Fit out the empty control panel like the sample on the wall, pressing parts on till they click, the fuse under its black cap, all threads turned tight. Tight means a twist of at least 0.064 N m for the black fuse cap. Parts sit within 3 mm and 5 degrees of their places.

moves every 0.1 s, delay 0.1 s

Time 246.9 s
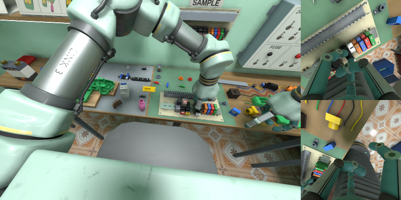C555 R610603296500600500488500401078t500526608i550529647m450529647e647551237 L560607319522598498597478489023t500473606i513492647m486492647e483519321 E507555

Rt500499497
hold
L499500499
L499503499
L499505499
L499506499
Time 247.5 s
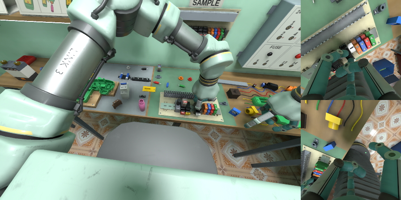C555 R610603296500600500488500401078t500525605i550529647m450529647e647551237 L560608319521598498597478489023t500473606i513492647m486492647e484520321 E507555

Rt500501501 L498506499
L499508499i501499501
L499510499500500501500i501498502m499498502
Rt500500502 L499512499i502495503m499495503
L499513498i503493504m498492504
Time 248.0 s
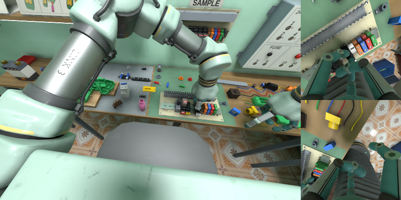C554 R610602296500600500488500401078t500526606i550529647m450529647e647551237 L560609319521598498597479489020t500473606i512494645m487495645e485521321 E507555

L500499499i504491505m498490505
Rt500500498
Rt500500497
Lt500500499i502501498m497501498
Li503504497m495503497
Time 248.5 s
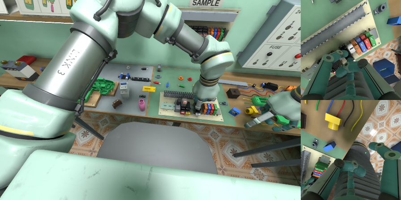C555 R610603296500600500488500401078t500526605i550529647m450529647e647551237 L561608319521598498597479489023t500473606i512490648m488490648e484520321 E507555

Li505504497m493503498
Li511494500m489494500
Rt500500501 L499499498t500500501i512489503m488488503
Li513486503m488483503
Li516482504m485479504
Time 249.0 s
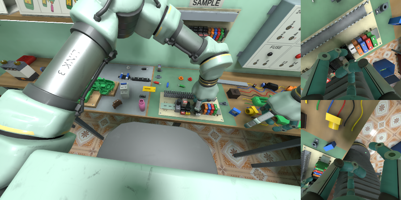C555 R610603296500600500488500401078t500526605i550529647m450529647e647551237 L560609319521598498597479489031t500473605i519490645m481490645e484520321 E507555

Rt500500502 Li516480503m484486502
Li517485502m488496500
Rt500500502 Li510498499m493503499
Li504505498m498505498
Rt500500498 Li500507498
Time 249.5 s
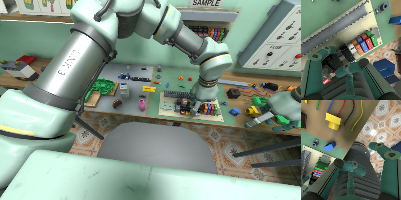C555 R610603296500600500488500401078t500526608i550529647m450529647e647551237 L560609319521598498597479489066t500473606i540472649m461475648e484520321 E507555

Rt500500497 Li498504499m500502499
hold
hold
L498488499
L495477500500498500500
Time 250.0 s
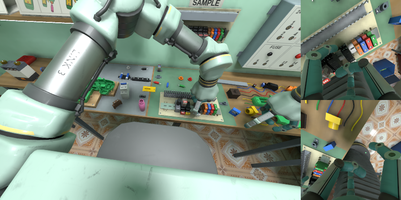C555 R610603296500600500488500401078t500526605i550529647m450529647e647551237 L560609319521598498597479489062t500473606i539477647m462477647e484520321 E507555

L483468505498491501500
Rt500500501 L469468509497482503500
L454473511495473504500
Rt500500502 L445481509495468505500
L441491506494465504500
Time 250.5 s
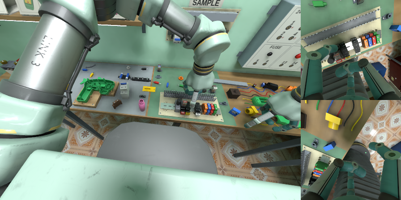C555 R610603296500600500488500401078t500526606i550529647m450529647e647551237 L546597322517598499597483518062t500473606i539477647m462477647e471509320 E507555

Rt500500502 L442497503494463504500
Rt500500501 L444502502494461504500
Rt500500498 L445502502494460504500e466485495
L446503502495459504500e468485493
L447502502495458504500
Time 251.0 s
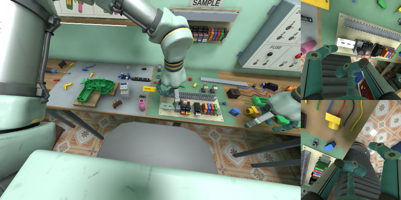C555 R610603296500600500488500401078t500526606i550529647m450529647e647551237 L523597324513599499574491567062t500473606i539477647m462477647e456504319 E507555

L447502502496458504500
L447502502496458504500
L447503502496458504500e466495494
L447503502496458504500e458505498
Rt500500501 L446503502497459504500e449515502
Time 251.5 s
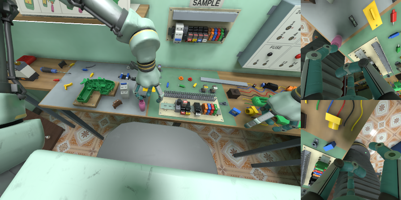C555 R610603296500600500488500401078t500526605i550529647m450529647e647551237 L497599325508600499511500599062t500473606i539477647m462477647e437498315 E507555

L444503502498459504500e442523502
L443503503498460504500e439528500
Rt500500502 L443504503499462504500e438533496
L444506503499466504500e440537493
Rt500500501 L447507502500470503500e445534489
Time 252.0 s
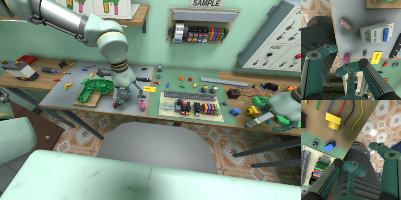C555 R610603296500600500488500401078t500526608i550529647m450529647e647551237 L472601327503600499452502588062t500473606i539477647m461477647e409511314 E507555

Rt500500498 L454509501500475502500e455530488
Rt500500497 L463510501500481502500e465524489
L475511500500487502500e479520494
L486510500500493501500e490513498
L494507500501497501500
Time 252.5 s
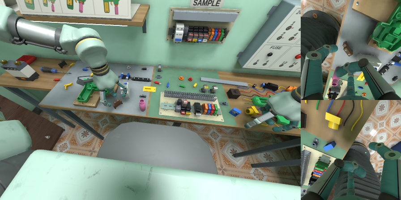C555 R610602296500600500487500401078t500526605i550529647m450529647e648551237 L457605328501600499429501571062t500473606i539477647m461477647e394521309 E507555

hold
hold
Rt500500501 L499499498500500500500
hold
Rt500500502 L499498499
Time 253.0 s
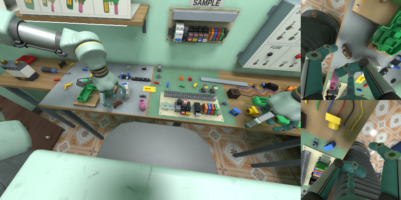C555 R610602296500600500488500401078t500526605i550529647m450529647e647551237 L457606328500600500429500570062t500473606i539477647m461477647e393522309 E507555

hold
Rt500500502 L500500500
Rt500500501 L500510500
Rt500500498 L499520501e501518509
L499524501e499525510
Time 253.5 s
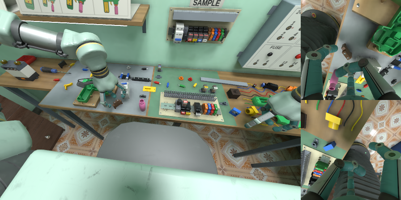C555 R610602296500600500488500401078t500526608i550529647m450529647e647551237 L457608328500600500429500570062t500473606i539477647m461477647e393522310 E507555

L499521501
L499513499
hold
hold
L499499499
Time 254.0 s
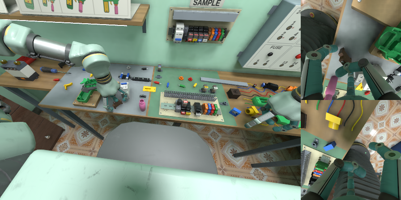C555 R610602296500600500488500401078t500526605i550529647m450529647e647551237 L457615328500600500429500570062t500473606i539477647m461477647e393530312 E507555

Rt500500501
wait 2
Rt500500502 Li486509500m513508501
Li487508500
Rt500500501 Li487508500m513508500
Rt500500498 Li486508499m514508498
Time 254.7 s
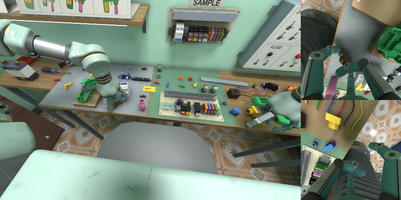C555 R610602296500600500488500401078t500526608i550529647m450529647e647551237 L457615328500600500429500570048t500473606i530483648m469483648e393530312 E507555

Rt500500497 Li485507498m516508497
Li484505497m516506497
Lm515503497
Li485502497m515501497
hold
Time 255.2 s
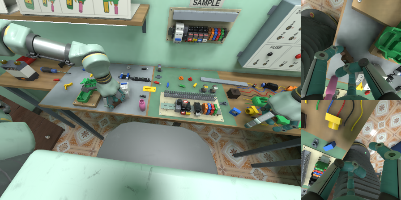C555 R610602296500600500488500401078t500526605i550529647m450529647e647551237 L457615328500600500429500570045t500473606i529487649m470488649e393529312 E507555

Rt500500501
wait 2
Rt500500502 L499492499
L500483499
Rt500500502 L504468498
L511459497500499500500
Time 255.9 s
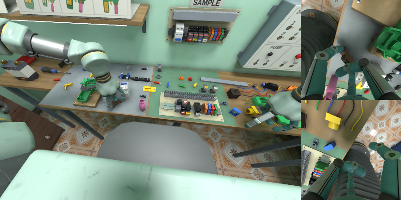C555 R610602296500600500488500401078t500526607i550529647m450529647e647551237 L457613328500600500429500570045t500473606i529487649m470488649e393528312 E507555

Rt500500498 L529461495499496500500
Rt500499497 L548470494499493499500
L563479493498491499500e555483528
L567484494499490499500
L568487494499489499500
